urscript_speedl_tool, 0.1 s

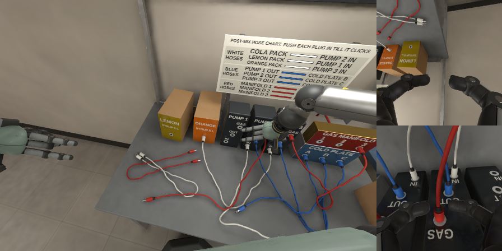R 352 566 422, 8 95 31, -98 1 22, 26, tips 0 -23 129, 23 99 133, 0 21 130, -23 103 129. L -439 405 307, 32 74 59, -88 1 47, 26, tips 0 23 129, 23 -102 129, 0 -21 130, -23 -103 129. Base. Camera 736, 0 74 67, 100 0 0

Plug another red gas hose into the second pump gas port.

speedl(in_tool([-0.011, -0.003, 0.011, 0.00, 0.00, 0.00]), a=5) # right
rq_move(216) # right
set_thumb([0.000, 0.024, 0.000]) # right
set_index([0.000, 0.000, 0.000]) # right
set_middle([0.000, -0.025, 0.000]) # right
set_ring([0.000, 0.000, 0.000]) # right
speedl(in_tool([0.000, 0.000, 0.000, 0.00, 0.00, 0.00]), a=5) # left
rq_move(203) # left
set_thumb([0.000, 0.000, 0.000]) # left
set_index([0.000, 0.000, 0.000]) # left
set_middle([0.000, 0.000, 0.000]) # left
set_ring([0.000, 0.000, 0.000]) # left
set_base([0.000, 0.000, 0.00])
